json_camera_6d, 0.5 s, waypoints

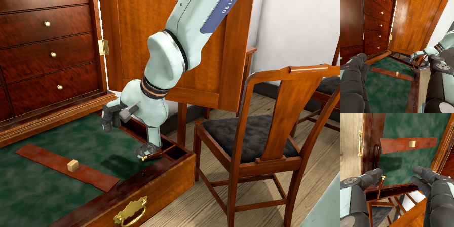R -109 59 700, -42 62 67, -71 -68 19, 76, tips 0 -50 177, 15 48 178, -15 48 178. L -391 21 472, 40 -39 83, 89 -7 -46, 152, tips 0 92 177, 15 -91 178, -15 -91 178. Camera 1305, 1 -87 -49
{"right": {"position": [-0.109, 0.059, 0.700], "rotation": [-0.572, 0.395, -0.719, -0.708, -0.681, 0.189], "gripper": 0.076, "thumb": [0.000, -0.050, 0.177], "index": [0.015, 0.048, 0.178], "middle": [-0.015, 0.048, 0.178]}, "left": {"position": [-0.391, 0.021, 0.472], "rotation": [-0.239, -0.919, -0.313, 0.887, -0.075, -0.456], "gripper": 0.152, "thumb": [0.000, 0.092, 0.177], "index": [0.015, -0.091, 0.178], "middle": [-0.015, -0.091, 0.178]}}

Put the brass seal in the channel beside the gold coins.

{"right": {"position": [-0.093, 0.059, 0.714], "rotation": [-0.899, 0.103, -0.425, -0.348, -0.756, 0.554], "gripper": 0.090, "thumb": [0.000, -0.057, 0.177], "index": [0.015, 0.055, 0.178], "middle": [-0.015, 0.055, 0.178]}, "left": {"position": [-0.391, 0.021, 0.471], "rotation": [-0.239, -0.919, -0.313, 0.887, -0.075, -0.456], "gripper": 0.152, "thumb": [0.000, 0.092, 0.177], "index": [0.015, -0.091, 0.178], "middle": [-0.015, -0.091, 0.178]}}
